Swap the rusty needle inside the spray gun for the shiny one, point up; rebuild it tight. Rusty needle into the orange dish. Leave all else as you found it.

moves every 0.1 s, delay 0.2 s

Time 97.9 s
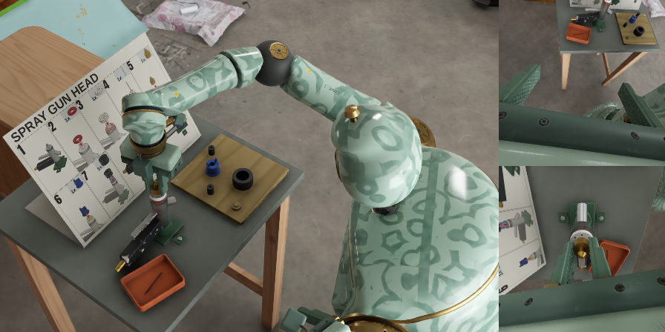C549 R452748442500600501588500453021e511697483 L507707341453565559578500562110e514725265

R500499500500551500500
R500499500500532500500
R500499500500511500500
R500499500500502500500
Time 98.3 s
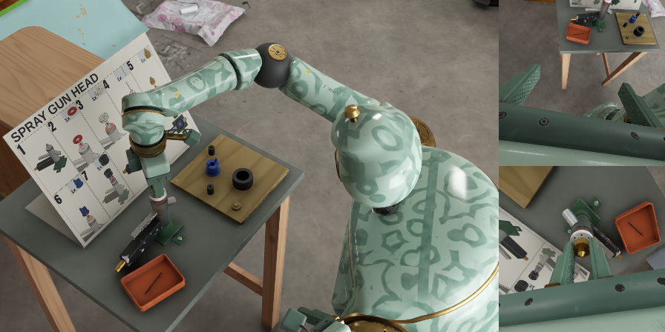C549 R452748441500600501531501405021e511699484 L507707341453565559578500562110e514725265

hold
R500499500500500500510
hold
hold
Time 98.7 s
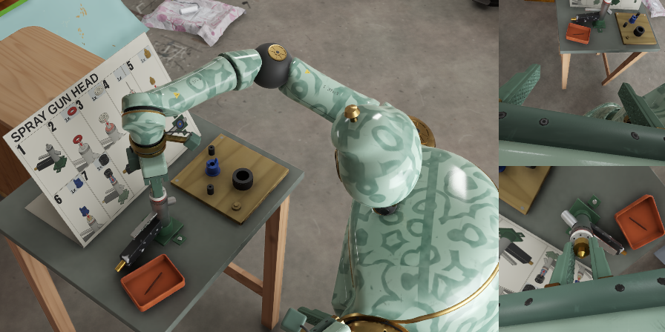C549 R452748441500600501527501404021e511699484 L507707341453565559578500562110e514725265

hold
R501500500500496500500
R501500500500477500500
R501499500500456500500
R501499500500447500500
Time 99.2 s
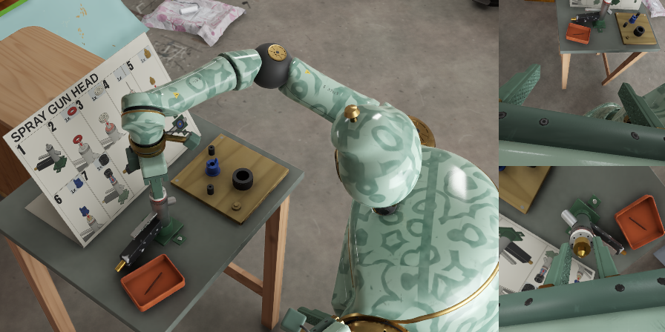C549 R452748441500600501529501404031e511699484 L507707341453565559578500562110e514725265

R501500500500445500500
R500500500500445500500
R500499500500444500500
R501499500500444500500
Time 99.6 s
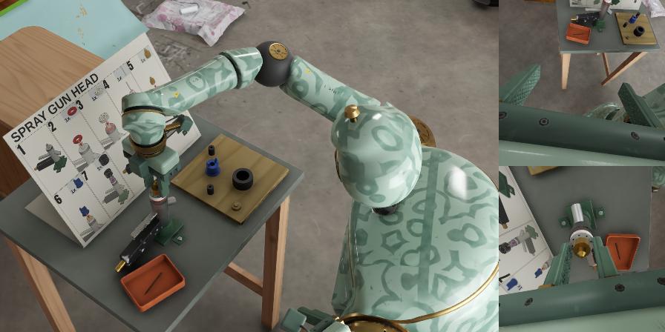C549 R452748442500600501585500448031e511697483 L507707341453565559578500562110e514725265

R501500500500445500500
R501500500500445500500
R500499500500445500500
R501499500500444500500
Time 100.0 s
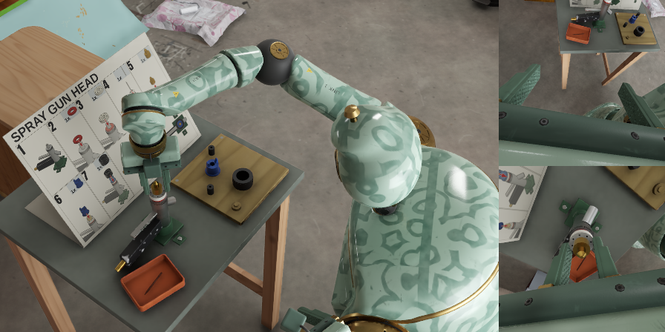C549 R452748442501600501596499528031e512696483 L507707341453565559578500562110e514725265

R501499500500445500500
R500499500500445500500
R500500500499444500500
R501500500499444500500
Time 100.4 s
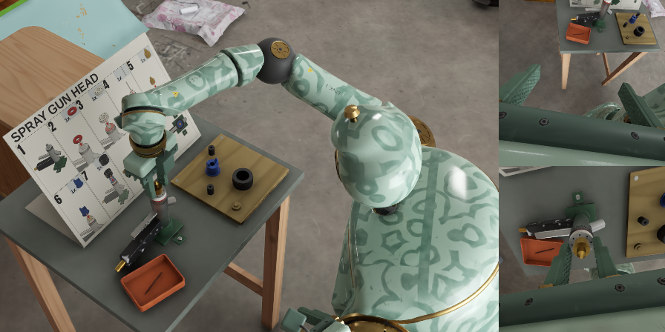C549 R452748442501600501543499590031e512695482 L507707341453565559578500562110e514725265

R501500500500445500500
R501499500500445500500
R500499500500445500500
R500499500500444500500
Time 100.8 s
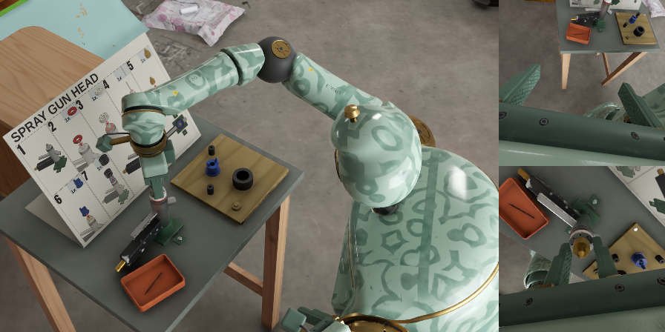C549 R452748442501600501462500593031e512694482 L507707341453565559578500562110e514725265

R501499500500445500500
R501499500500445500500
R500500500499448500500
R500500500499468500500
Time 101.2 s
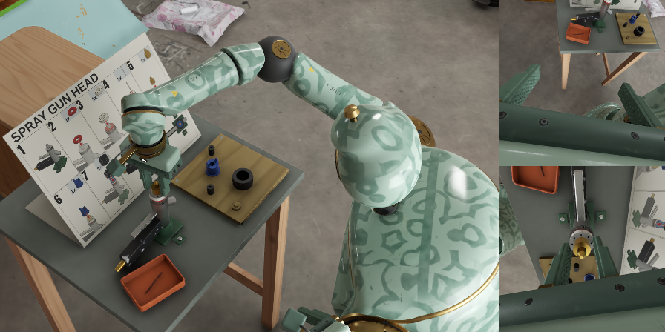C549 R452748442501600501406500534031e512693481 L507707341453565559578500562110e514725265

R501500500500489500500
R501499500
R501499500500500500480
hold
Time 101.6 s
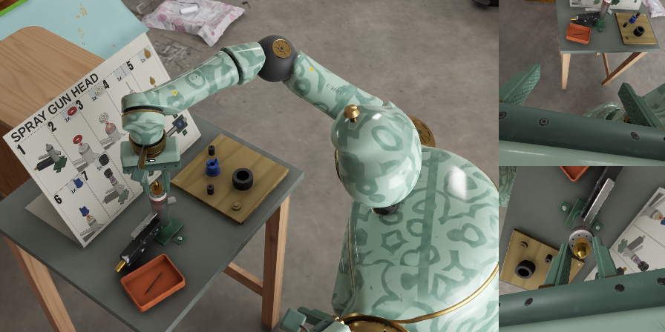C549 R452748442500600501401501485031e513693482 L507707341453565559578500562110e514725265

hold
hold
hold
hold
R501499500500504500500
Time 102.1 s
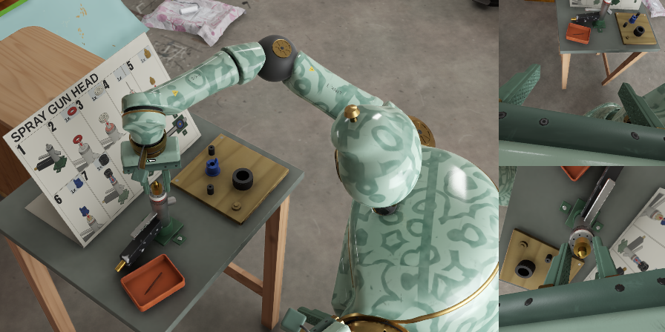C549 R452748442501600501401501485023e513693482 L507707341453565559578500562110e514725265

R501499500500523500500
R501500500500544500500
R501500500500554500500
R501499500500556500500
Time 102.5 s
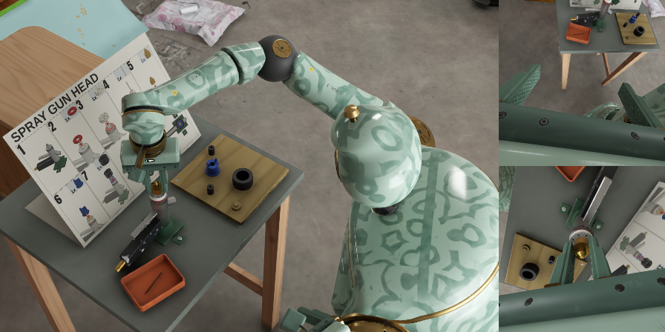C549 R452748442500600501400500500021e513693482 L507707341453565559578500562110e514725265

R501499500500555500500
R500499500500555500500
R500499500500556500500
R500499500500556500500
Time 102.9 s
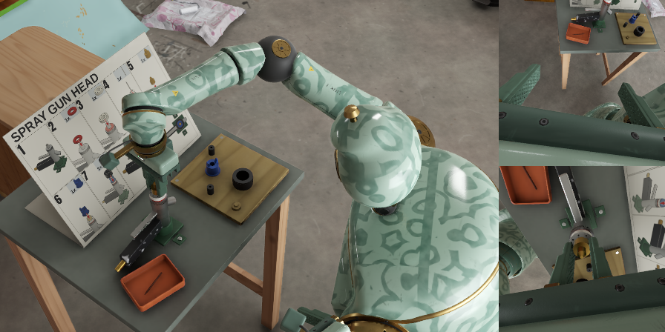C549 R452748442500600500432500573021e512694482 L507707341453565559578500562110e514725265

R500499500500556500500
R500499500500556500500
R500500500500556500500
R500500500500556500500
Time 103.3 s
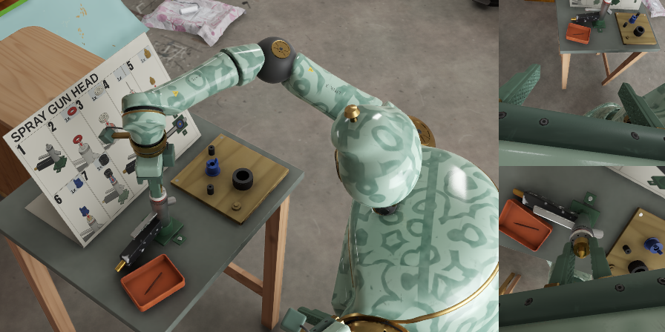C549 R452748442501600500509500600021e512694482 L507707341453565559578500562110e514725265

R501500500500556500500
R501500500500555500500
R501499500500555500500
R501499500500556500500
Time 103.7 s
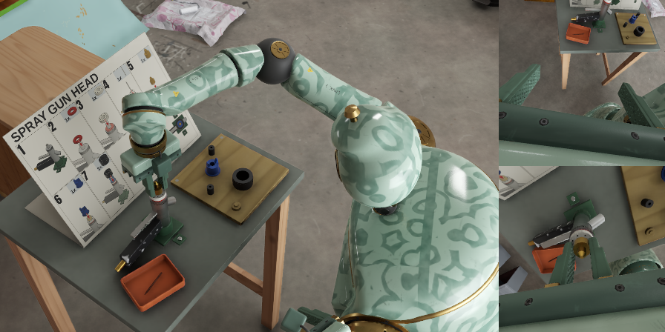C549 R452748441500600500580500560021e512696483 L507707341453565559578500562110e514725265

R501499500500556500500
R501499500500556500500
R501499500500556500500
R501499500500556500500
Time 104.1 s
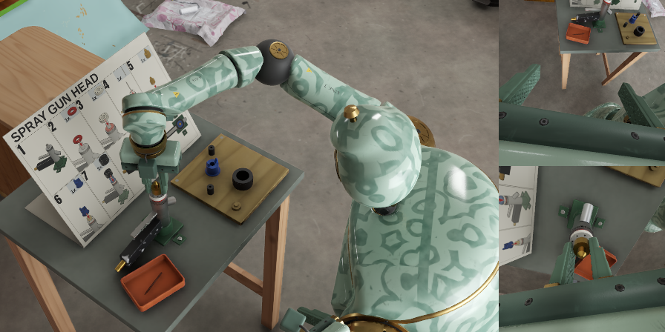C549 R452748441500600500598500481021e511697483 L507707341453565559578500562110e514725265

R501499500500555500500
R501499500500552500500
R501499500500533500500
hold
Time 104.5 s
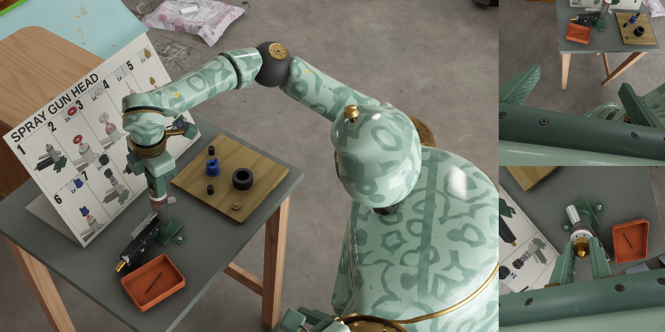C549 R452748441500600501552501414021e511698484 L507707341453565559578500562110e514725265

hold
hold
R501499500500500500510
hold
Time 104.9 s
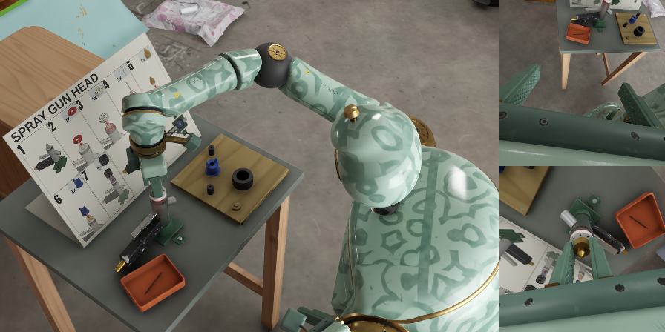C549 R452748441500600501525501403021e511699484 L507707341453565559578500562110e514725265

hold
hold
R501500500500487500500
R501500500500465500500
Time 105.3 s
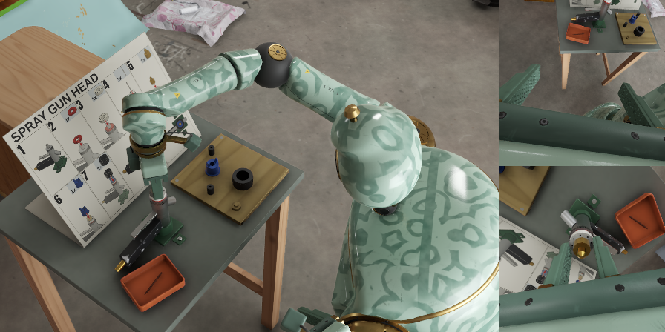C549 R452748441500600501525501403031e511699484 L507707341453565559578500562110e514725265

R501499500500450500500
R501499500500445500500
R500500500500445500500
R500500500500444500500
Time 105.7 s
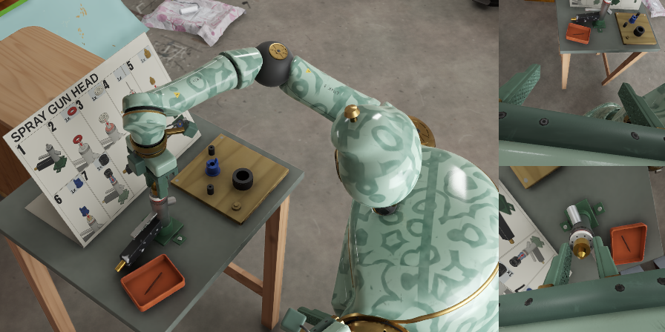C549 R452748442500600501572500430031e511698484 L507707341453565559578500562110e514725265

R500499500500444500500
R501499500500444500500
R501499500500445500500
R501499500500445500500
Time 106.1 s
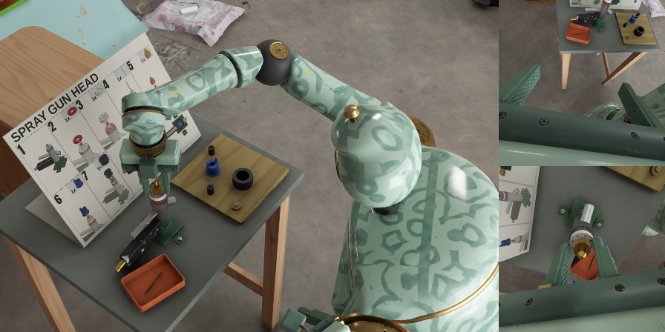C549 R452748441501600500600499507031e511697483 L507707341453565559578500562110e514725265

R500499500500444500500
R500500500500444501500
R501500500500445501500
R501499500500445500500
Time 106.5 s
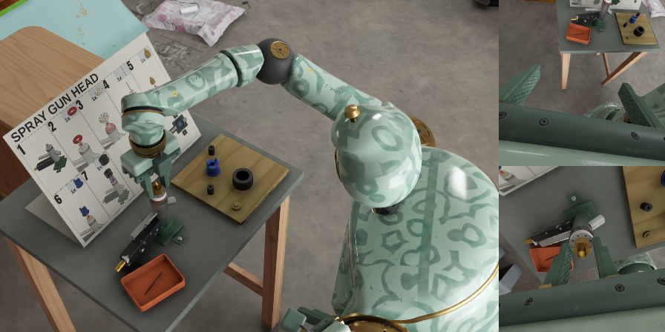C549 R452748442501600501562499579031e512695482 L507707341453565559578500562110e514725265

R501499500500444500500
R500499500500444500500
R500499500500445500500
R501499500500445500500
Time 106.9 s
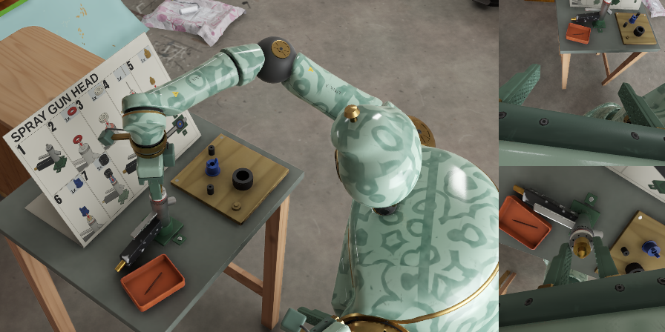C549 R452748442500600501483499598031e512694482 L507707341453565559578500562110e514725265

R501500500500444500500
R500500500500444500500
R500499500500444500500
R501499500500445500500
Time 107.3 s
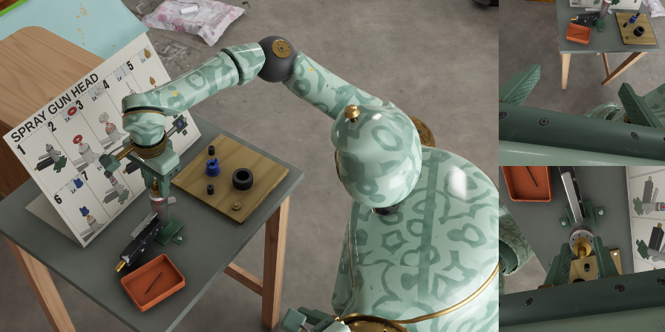C549 R452748442500600501415500553031e512693482 L507707341453565559578500562110e514725265

R501499500500457500500
R500499500500479500500
hold
R501500500
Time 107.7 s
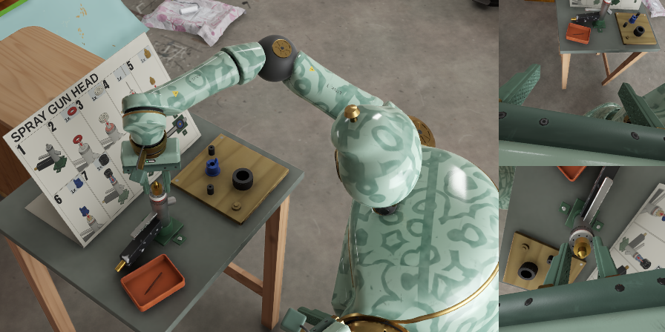C549 R452748442500600501401500487031e513693482 L507707341453565559578500562110e514725265

R501500500500500500479
hold
hold
hold
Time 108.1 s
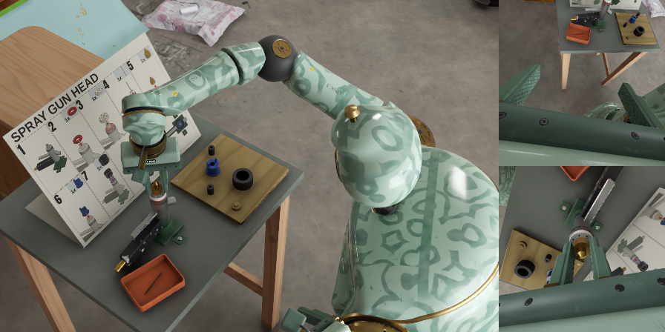C549 R452748442500600501401500485022e513693482 L507707341453565559578500562110e514725265

R501499500500513500500
R501499500500535500500
R501499500500550500500
R501499500500555500500
R501499500500555500500
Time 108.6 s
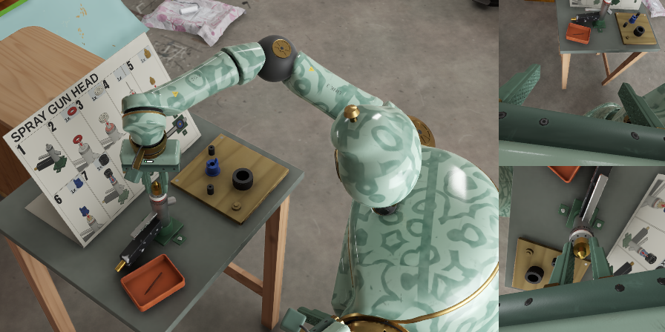C549 R452748442500600501400500510022e512693482 L507707341453565559578500562110e514725265

R501499500500555500500
R501499500500556500500
R501499500500556500500
R501499500500555500500
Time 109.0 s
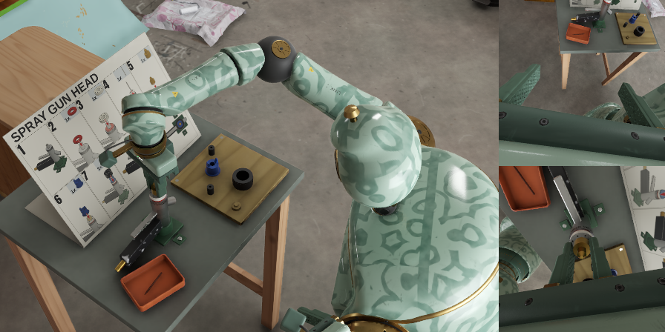C549 R452748442501600501439500580022e512694482 L507707341453565559578500562110e514725265

R501499500500555500500
R501499500500556500500
R501499500500556500500
R501499500500556500500
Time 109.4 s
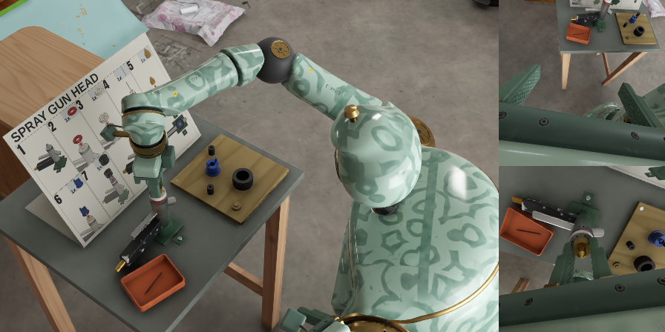C549 R452748442501600501518499598022e512695482 L507707341453565559578500562110e514725265

R501499500500556500500
R501499500500556500500
R501499500500556500500
R501499500500555500500
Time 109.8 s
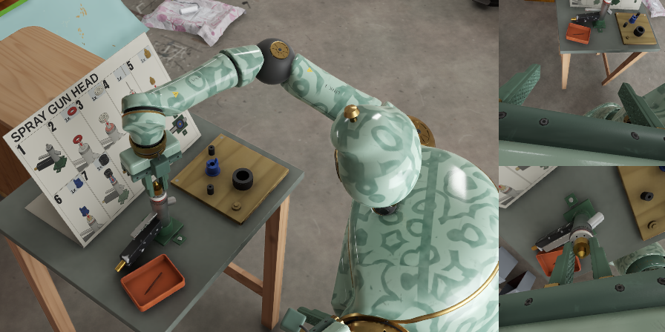C549 R452748441501600500586499552022e512696483 L507707341453565559578500562110e514725265

R501499500500555500500
R501499500500556500500
R501499500500556500500
R501499500500556500500
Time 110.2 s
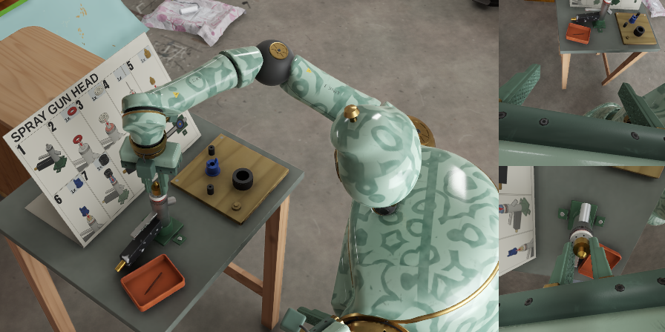C549 R452748441500600500596500471022e511697483 L507707341453565559578500562110e514725265

R501499500500556500500
R501499500500543500500
R501499500500520500500
hold
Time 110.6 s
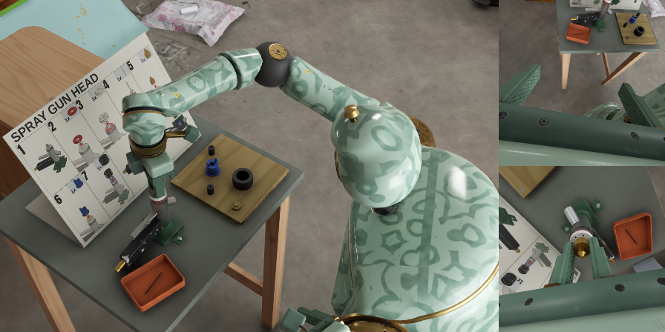C549 R452748441500600500542500409022e511699484 L507707341453565559578500562110e514725265

hold
R501499500500500500510
hold
hold
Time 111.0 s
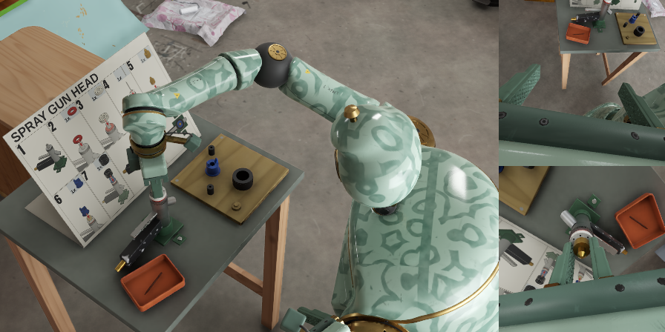C549 R452749441500600500525500403022e511699484 L507707341453565559578500562110e514725265

hold
R501500500500496500500
R501500500500477500500
R501499500500456500500
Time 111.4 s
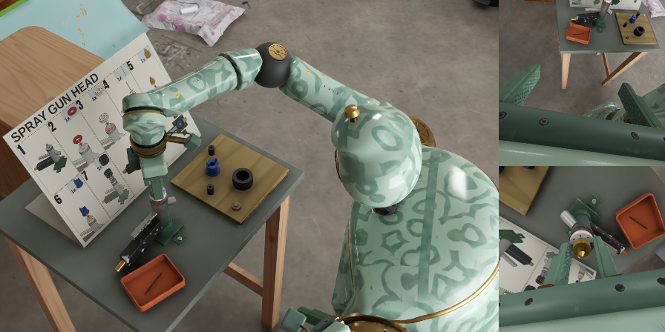C549 R452748441500600500526500403032e511699484 L507707341453565559578500562110e514725265

R500499500500446500500
R500499500500444500500
R501500500500444500500
R501499500500445500500
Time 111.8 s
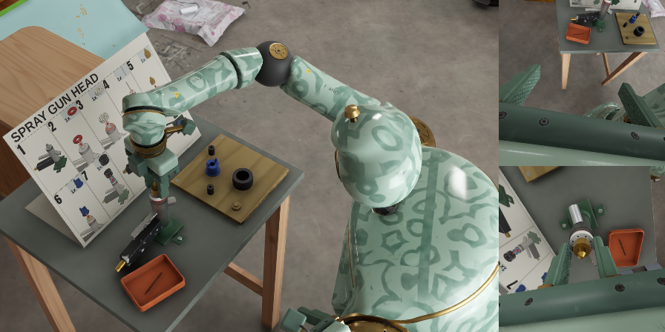C549 R452748442500600500579500438032e511698484 L507707341453565559578500562110e514725265

R500499500500445500500
R500499500500444501500
R500500500500444501500
R501499500500444500500
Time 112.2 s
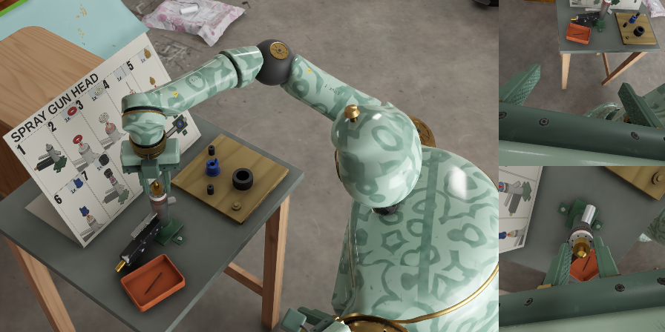C549 R452748442501600500599499517032e511696483 L507707341453565559578500562110e514725265

R501499500500445500500
R500499500500445500500
R500499500500445500500
R501499500500444500500
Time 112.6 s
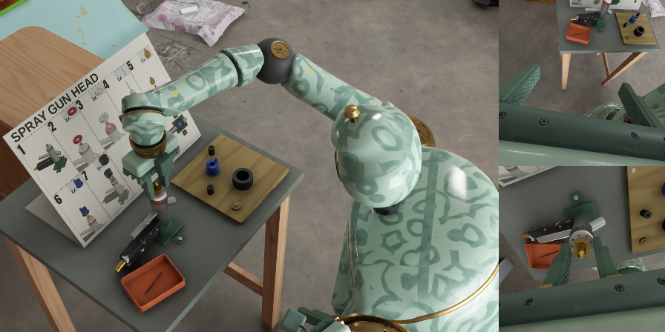C549 R452748442501600501553499585032e512695483 L507707341453565559578500562110e514725265

R501500500500444501500
R501500500500444500500
R501500500500445500500
R500499500500445500500
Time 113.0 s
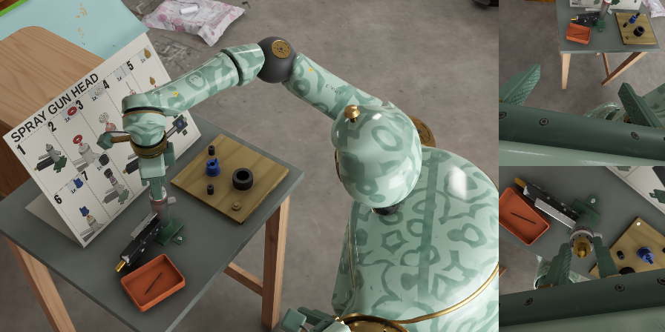C549 R452748442500600501472499596032e512694482 L507707341453565559578500562110e514725265

R500499500500444500500
R500499500500444500500
R501499500500444500500
R501499500499448500500
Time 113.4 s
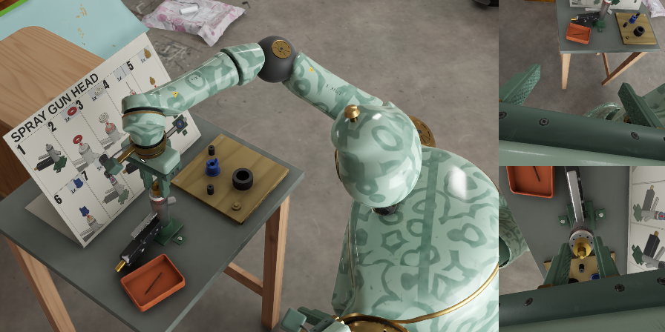C549 R452748442500600501410500544032e512693482 L507707341453565559578500562110e514725265

R501500500499468500500
R500500500500489500500
hold
R501499500500500500479
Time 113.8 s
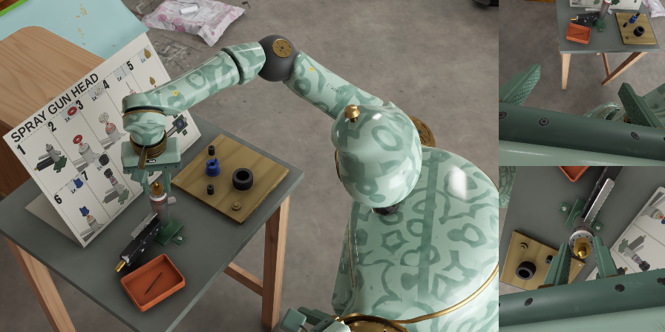C549 R452749442500600500401500486032e513693482 L507707341453565559578500562110e514725265

R501499500
hold
hold
R501499500500504500500
